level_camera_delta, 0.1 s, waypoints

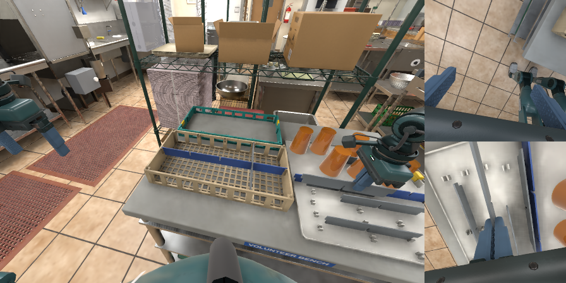R 414 392 271, 0 100 1, 23 -1 97, 2. L -414 264 283, 0 100 0, 100 0 -5, 110. Base. Head 3 40. Camera 520, 0 65 76, 100 0 0

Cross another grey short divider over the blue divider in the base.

R449478518500528500498 L501499500 B500500500
